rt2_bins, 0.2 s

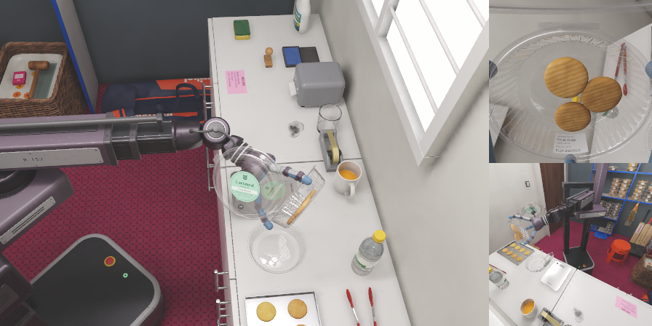R 449 -622 364, 7 -96 -27, -2 27 -96, 142, tips 0 -92 140, 81 46 139, -80 46 139. Camera -102 -875 1337, 46 34 -82, 63 -77 3

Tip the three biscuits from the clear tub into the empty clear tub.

0 128 128 112 129 128 128 0 128 127 128 128 128 128 128 128 128
